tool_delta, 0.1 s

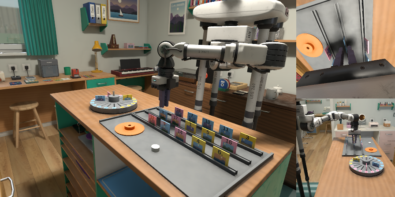R 72 251 759, -1 100 0, 80 1 60, 14. Base. Camera 336, 1 29 96, 100 -2 0

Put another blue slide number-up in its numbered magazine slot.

R501499503500500500500 B500500500
